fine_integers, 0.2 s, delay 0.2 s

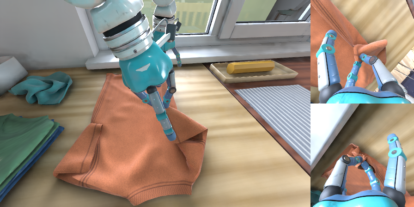R 552 -86 58, 17 0 -98, -98 1 -17, 0, tips 0 -8 121, 75 0 122, 0 4 118, -75 0 122. L 325 -53 81, -1 -37 -93, -1 -93 37, 0, tips 0 2 124, 76 0 121, 0 -5 126, -75 0 122. Base. Head -8 45. Camera 158 -11 255, 70 -10 -71, -14 -99 0
55174,-8586,5846,-21199,21366,-1838,0,0,-808,12079,7523,0,12202,0,449,11829,-7526,0,12210,32496,-5286,8131,27630,-199,-37,0,0,233,12393,7566,0,12140,0,-548,12648,-7543,0,12153,0,0,0,-1403,7846

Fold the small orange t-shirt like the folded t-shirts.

55280,-7125,4996,-21061,21251,-1949,0,0,1670,10032,7549,0,12170,0,-2519,8858,-7596,0,12171,32349,-3226,6541,27638,-205,-59,0,0,-3042,9373,7617,0,12123,0,4017,7531,-7551,0,12146,16,0,0,-1425,7834
